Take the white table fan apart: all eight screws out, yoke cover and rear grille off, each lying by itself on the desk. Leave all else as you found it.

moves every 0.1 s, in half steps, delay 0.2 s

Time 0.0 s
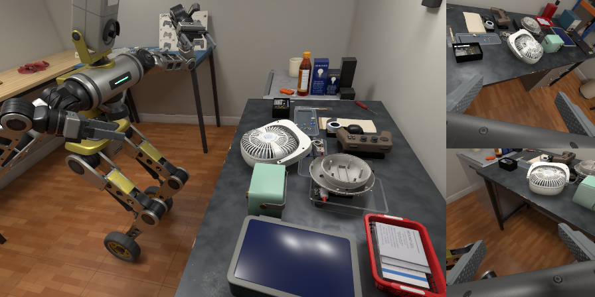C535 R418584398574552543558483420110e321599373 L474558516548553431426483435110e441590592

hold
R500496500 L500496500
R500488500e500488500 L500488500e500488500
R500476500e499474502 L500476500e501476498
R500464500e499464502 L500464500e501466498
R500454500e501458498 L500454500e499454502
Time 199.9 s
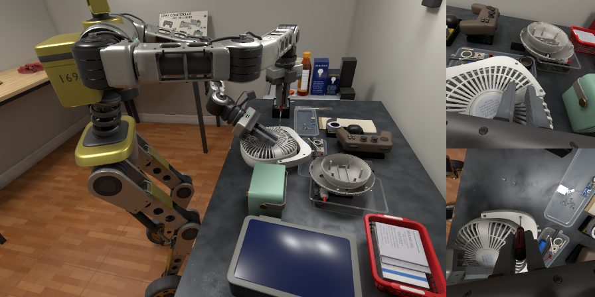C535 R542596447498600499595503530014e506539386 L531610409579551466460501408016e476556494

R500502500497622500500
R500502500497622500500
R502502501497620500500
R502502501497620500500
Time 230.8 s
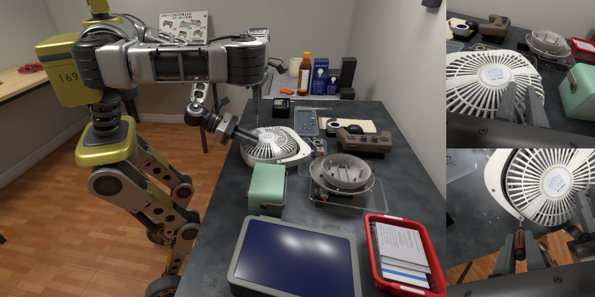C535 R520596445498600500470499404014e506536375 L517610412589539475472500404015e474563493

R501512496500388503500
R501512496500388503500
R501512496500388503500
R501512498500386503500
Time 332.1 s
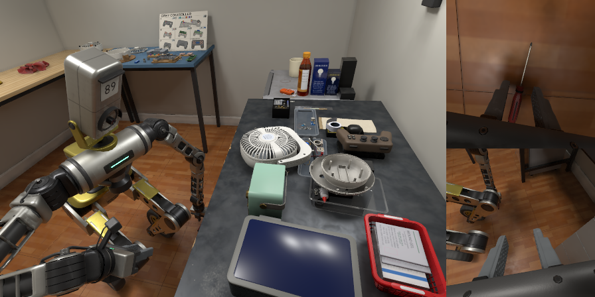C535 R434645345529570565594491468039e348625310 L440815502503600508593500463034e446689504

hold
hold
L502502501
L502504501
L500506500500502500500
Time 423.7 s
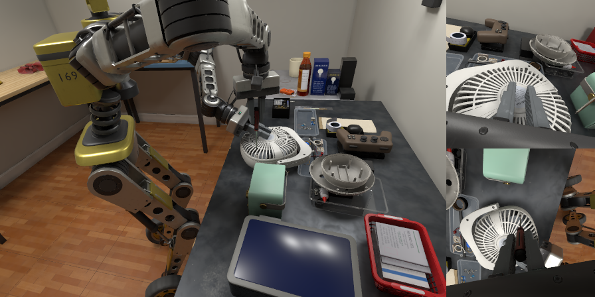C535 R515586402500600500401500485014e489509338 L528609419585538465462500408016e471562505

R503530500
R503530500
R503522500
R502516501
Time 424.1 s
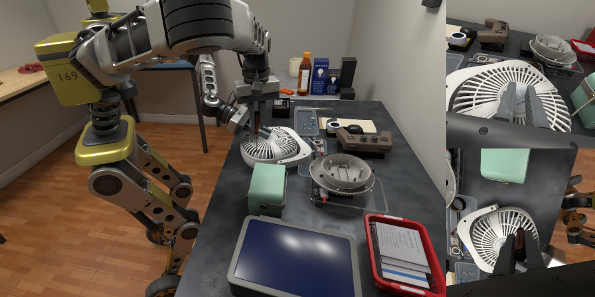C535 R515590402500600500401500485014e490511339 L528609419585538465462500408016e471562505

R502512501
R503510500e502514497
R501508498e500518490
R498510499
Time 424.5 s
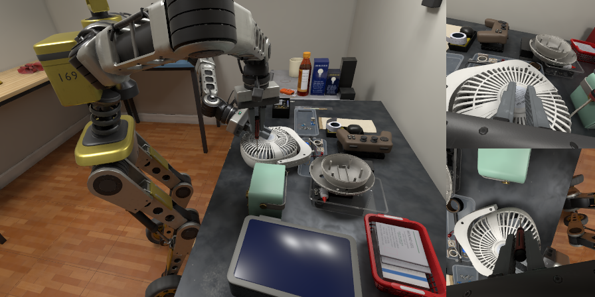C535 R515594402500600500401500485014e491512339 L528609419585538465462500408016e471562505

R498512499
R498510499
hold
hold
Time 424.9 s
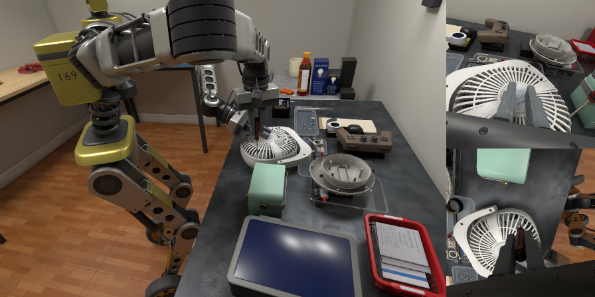C535 R515594402501600499401501485014e492514339 L528609419585538465462500408016e471562505

R498510499500450503500
R498510499500400503500
R498510499500380503500e500506497
R498510499500378503500e500504497
R498510499499378502500e499506494
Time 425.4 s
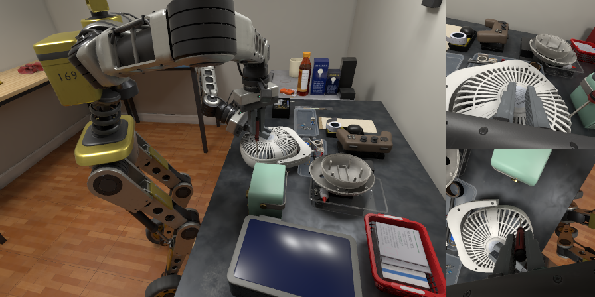C535 R515594402501600500412501452014e491515338 L528609419585538465462500408016e471562505

R498510499500378503500e501510498
R500510497500378503500e500508497
R500510497500384503500e500506497
R498510499502426501500
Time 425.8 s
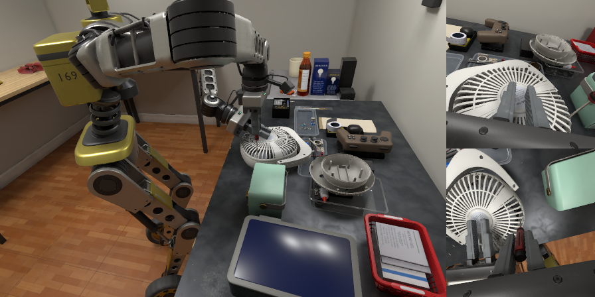C535 R515594402501600499482500402014e491516338 L528609419585538465462500408016e471562505

R498510499502472501500
hold
R500510500500498503500
hold
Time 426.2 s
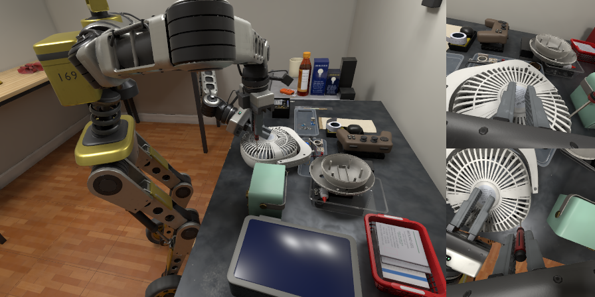C535 R515594401501600500536500407014e491517337 L528609419585538465462500408016e471562505

R498510499499490502500
R498510499499450502500
R498510499499406502500
R500510497500382503500e500504500
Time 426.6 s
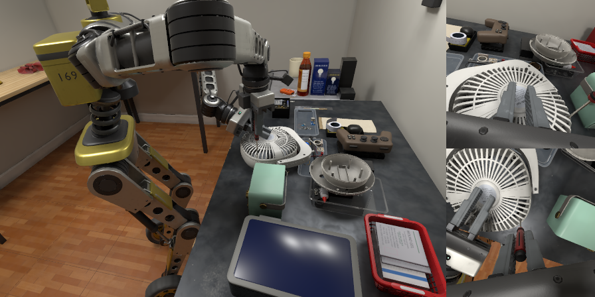C535 R515594401501600500539500408014e491517337 L528609419585538465462500408016e471562505

R500510497500378503500e500502500
R501510498499378502500e502506501
R501510498499376502500e501508498
R501510498499376502500e501508498
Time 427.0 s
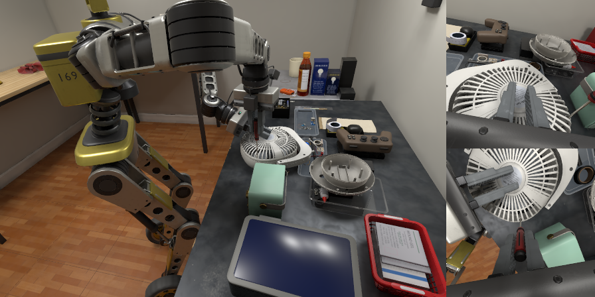C535 R515594401501600500592499461014e491517337 L528609419585538464462500408016e471562505

R501510498499386502500e501506498
R500512500500428503500e502504501
R500512500500472503500
hold
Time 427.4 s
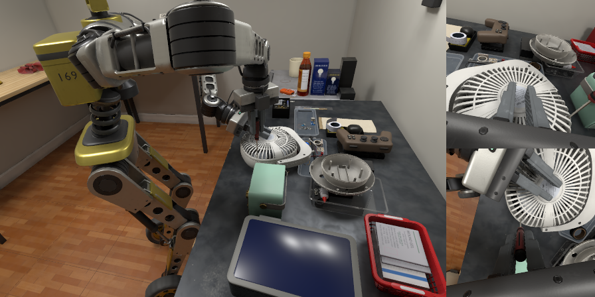C535 R515594401501600500589499546014e491518337 L528609419585538465462500408016e471562505

R498512499
R498512499502490501500
R498512499502448501500
R500510500499404502500
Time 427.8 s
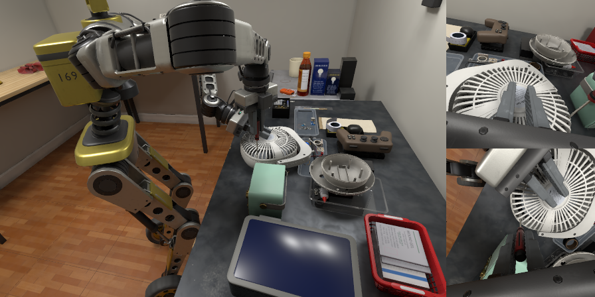C535 R515594401501600500583500556014e491518337 L528609419585538464462500408016e471562505

R500510500499384502500e503506502
R500510500500378503500e502502501
R500510500500378503500e502502501
R500510500499378502500e502506501
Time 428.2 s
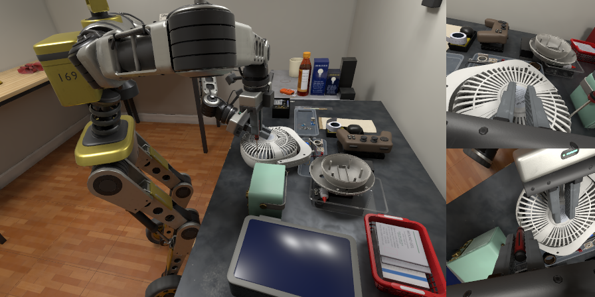C535 R515594401501600500539500592014e491519337 L528609419585538465462500408016e471562505

R500510500499376502500e502504501
R498510499500384503500
R498512499500426503500
hold
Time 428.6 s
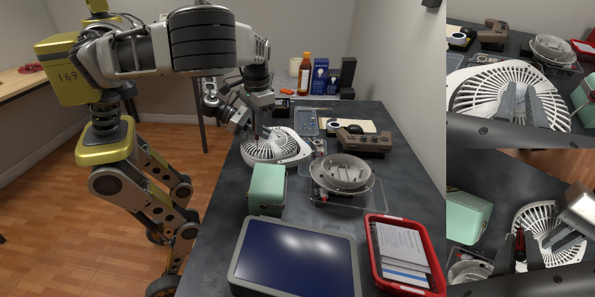C535 R515594402501600500453501588014e491519337 L528609419585538464462500408016e471562505

hold
hold
R498504499502548501500
R500500500502598501500
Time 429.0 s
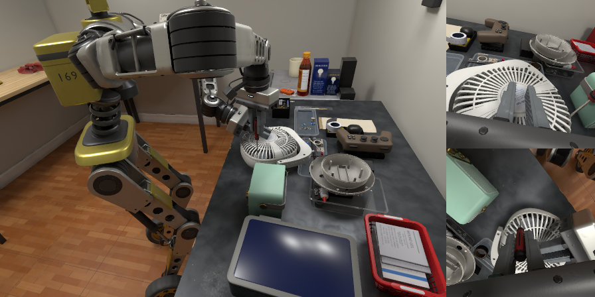C535 R515594402501600500427501569014e491519337 L528609419585538465462500408016e471562505

R500498500500618503500e500492503
R500498500500620503500
R500500500500622500500
R501502498500622500500e498494499
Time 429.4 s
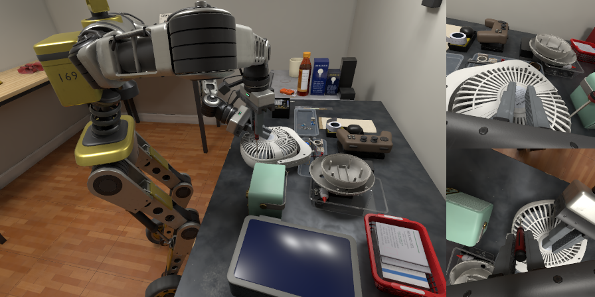C535 R515594402500600500476500597014e491519337 L528609419585538464462500408016e471562505

R501502498500620500500
R503500500500620500500
R502500501500622500500e500496500
R500500500500622500500
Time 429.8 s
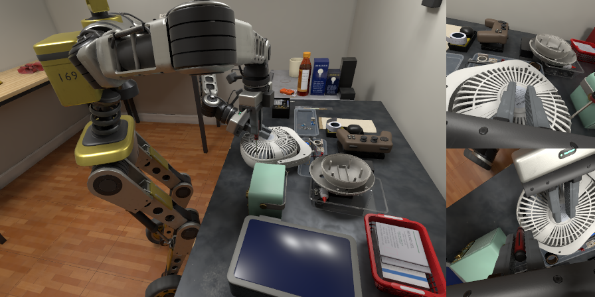C535 R515594401500600500561500580014e491518337 L528609419585538464462500408016e471562505

R500500500500622500500
R500502500500622500500e498494499
R501502498500620500500
R502502501500620500500
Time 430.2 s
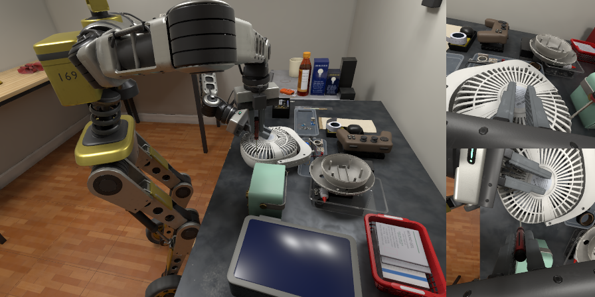C535 R515594401500600500600500502014e491517337 L528609419585538465462500408016e471562505

R502502501500622500500e500496500
R500502500500622500500
R500500500500620500500e499490502
R502500501500620500500
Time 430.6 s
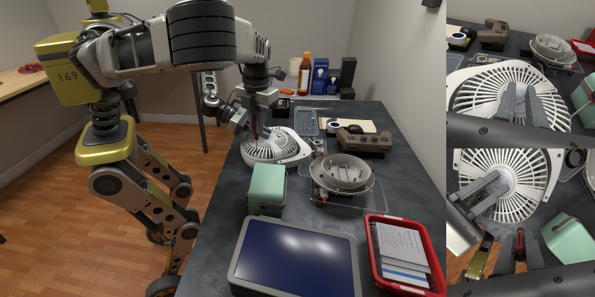C535 R515594401500600500564500423014e491517337 L528609419585538465462500408016e471562505

R502500501500622500500
R503502500500622500500e500494503
R503502500500622500500
R503500500500620500500
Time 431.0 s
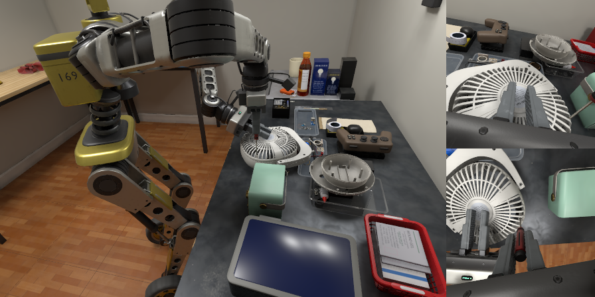C535 R515594402500600500480500402014e491515338 L528609419585538464462500408016e471562505

R500502500500620500500e500494503
R500506500500614500500
R500508500500572500500
R501512498502526501500
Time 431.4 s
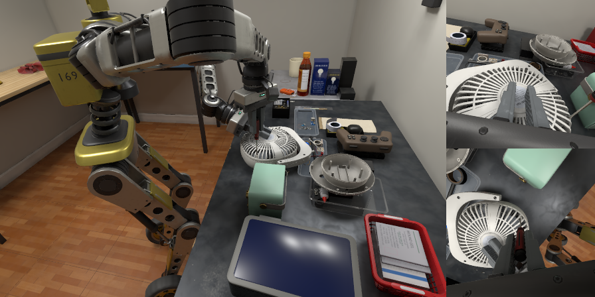C535 R515594402500600500411500454014e491514338 L528609419585538465462500408016e471562505

hold
hold
hold
R502506501
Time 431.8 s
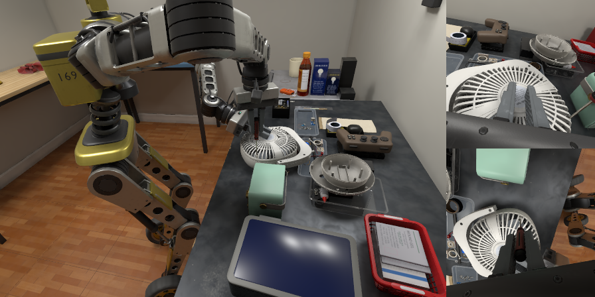C535 R515594401500600500401500485014e491514338 L528609419585538465462500408016e471562505

R504500501
hold
R502502501500492500500
R498506499500452500500
R497510498500410500500e500502500
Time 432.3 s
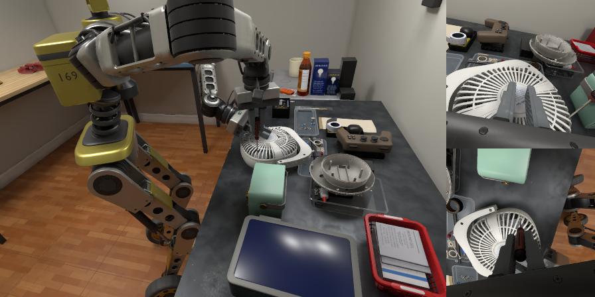C535 R515594402500600500401500484014e491514338 L528609419585538464462500408016e471562505

R497508498499390502500e502504501
R498508499499394502500e501506498
R498508499500432503500e500504497
R498508499500474503500
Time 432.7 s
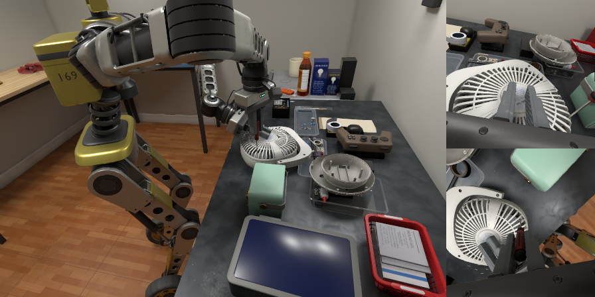C535 R515594402501600500430501428014e491514338 L528609419585538465462500408016e471562505

hold
hold
R498510499500454503500
R497510498500408503500
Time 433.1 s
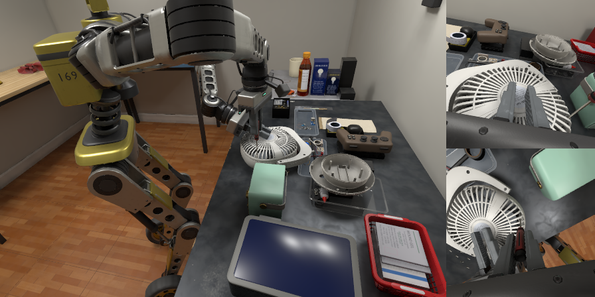C535 R515594402501600500446501416014e491514338 L528609419585538465462500408016e471562505

R497510498500390503500
R497510498499388502500e500504497
R498510499499388502500e502502501
R500510497498388503500e502502501
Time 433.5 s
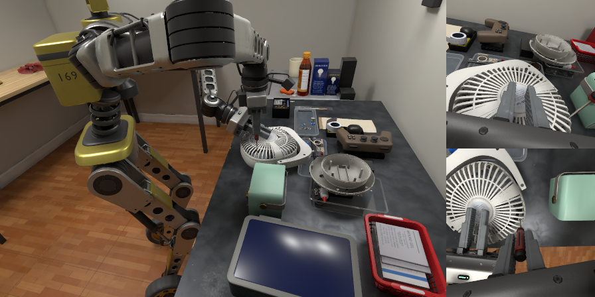C535 R515594401501600500506500400014e491516337 L528609419585538465462500408016e471562505

R500510497499388504500
R500510497499388504500
R498510499499388502500
R498510499499388502500e502504501
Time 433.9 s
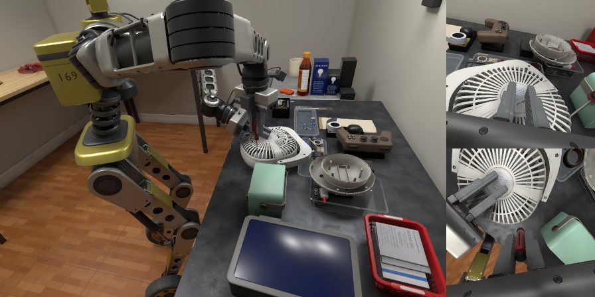C535 R515594401501600500577499437014e491516337 L528609419585538464462500408016e471562505

R498510499500388503500e502504501
R500510497499388504500e502504501
R498510499499388504500e501506498
R498510499499388502500e502506501
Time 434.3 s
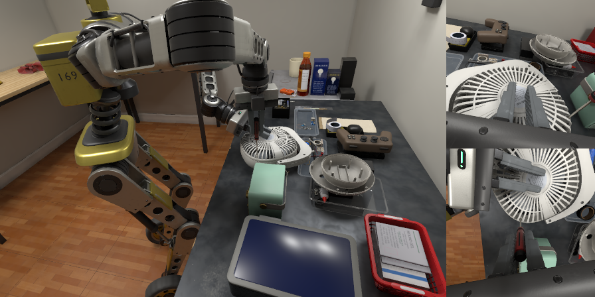C535 R515594401501600500599499514014e491517337 L528609419585538465462500408016e471562505

R498510499499388502500e502506501
R498510499499388504500e501506498
R498510499499388504500e501506498
R498510499499388502500e502506501
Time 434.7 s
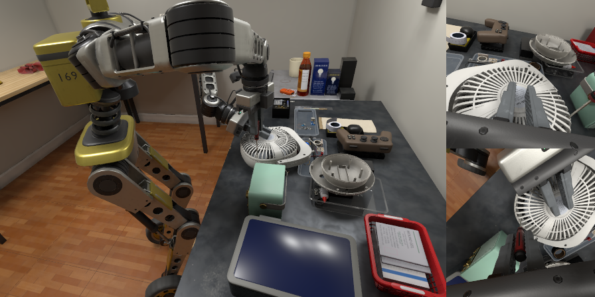C535 R515594401502600500557499582014e491517337 L528609419585538464462500408016e471562505

R498510499499388502500e502506501
R498510499498388503500e503506502
R498508499499388504500e501506498
R500506500499402504500e501504498
